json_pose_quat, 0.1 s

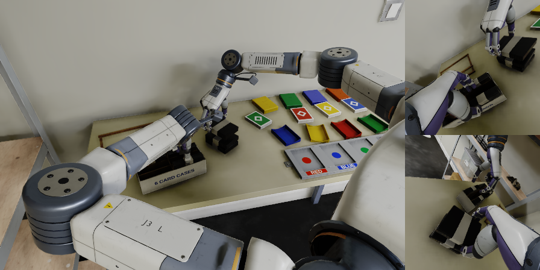R 648 -156 87, 1 1 -100, -9 100 1, 68, tips 16 5 124, 24 89 125, 7 89 125, -10 43 56, -22 42 51. L 588 36 97, -3 -6 -100, -96 28 1, 45, tips 15 -17 125, 24 -77 125, 6 -77 125, -10 -40 61, -22 -40 55. Base. Camera 69 378 671, 60 -49 -63, -65 -76 -3
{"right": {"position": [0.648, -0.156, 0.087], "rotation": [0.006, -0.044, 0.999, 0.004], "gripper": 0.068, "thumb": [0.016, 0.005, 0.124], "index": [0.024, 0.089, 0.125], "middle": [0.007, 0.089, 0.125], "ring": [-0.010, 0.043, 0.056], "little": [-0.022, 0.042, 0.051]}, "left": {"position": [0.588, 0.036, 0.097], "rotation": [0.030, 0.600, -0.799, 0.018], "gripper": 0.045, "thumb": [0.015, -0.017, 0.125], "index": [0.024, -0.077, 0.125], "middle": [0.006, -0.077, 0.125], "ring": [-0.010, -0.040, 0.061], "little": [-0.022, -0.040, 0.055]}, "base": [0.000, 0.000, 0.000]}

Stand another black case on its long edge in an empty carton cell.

{"right": {"position": [0.646, -0.142, 0.114], "rotation": [0.051, 0.002, 0.998, 0.031], "gripper": 0.053, "thumb": [0.016, 0.021, 0.123], "index": [0.024, 0.080, 0.125], "middle": [0.006, 0.081, 0.125], "little": [-0.021, 0.042, 0.051]}, "left": {"position": [0.595, 0.037, 0.121], "rotation": [0.080, 0.634, -0.769, 0.020], "gripper": 0.046, "thumb": [0.015, -0.016, 0.124], "ring": [-0.010, -0.040, 0.062], "little": [-0.021, -0.039, 0.059]}}
